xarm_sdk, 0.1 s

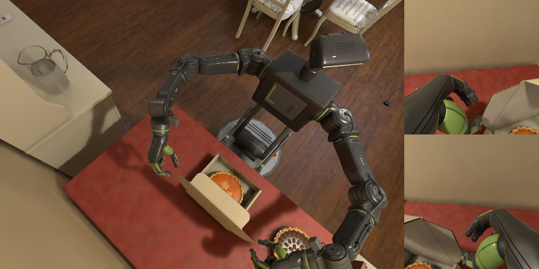R 659 -142 217, -3 71 -70, 100 1 -4, 24, tips 15 28 124, 23 67 125, 6 66 125, -10 40 66, -22 39 59. L 655 252 211, -2 -70 -72, -100 -1 4, 25, tips 16 -27 124, 23 -66 125, 6 -67 125, -10 -40 66, -22 -39 59. Base. Camera 796 25 1005, -36 -21 -91, -66 74 10
right.set_servo_cartesian([659.0, -141.6, 216.6, -177.0, -45.3, 88.5])
right.set_gripper_position(210)
right.move_thumb(14.8, 27.5, 124.2)
right.move_index(23.3, 66.9, 125.2)
right.move_middle(5.8, 65.6, 125.3)
right.move_ring(-10.0, 39.9, 66.0)
right.move_little(-21.6, 39.1, 59.2)
left.set_servo_cartesian([655.0, 251.8, 211.5, 176.5, -44.2, -86.9])
left.set_gripper_position(220)
left.move_thumb(15.5, -27.0, 124.0)
left.move_index(23.4, -66.5, 125.4)
left.move_middle(6.1, -67.2, 125.1)
left.move_ring(-10.0, -40.4, 66.0)
left.move_little(-21.6, -39.4, 59.0)
base.move(0.0, 0.0, 0.0)

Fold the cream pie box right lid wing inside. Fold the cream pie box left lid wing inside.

right.set_servo_cartesian([658.9, -117.4, 216.4, -177.1, -45.3, 88.6])
right.set_gripper_position(148)
right.move_thumb(14.8, 31.5, 124.2)
right.move_index(23.3, 62.8, 125.2)
right.move_middle(5.8, 60.6, 125.3)
right.move_ring(-10.0, 39.8, 65.3)
right.move_little(-21.5, 39.1, 59.2)
left.set_servo_cartesian([655.6, 228.0, 211.2, 176.5, -44.2, -86.9])
left.set_gripper_position(161)
left.move_thumb(14.5, -30.0, 124.0)
left.move_index(23.4, -61.5, 125.4)
left.move_middle(6.1, -62.2, 125.1)
left.move_ring(-10.0, -40.5, 65.4)
left.move_little(-21.4, -39.4, 59.0)
base.move(0.1, -0.1, 0.0)
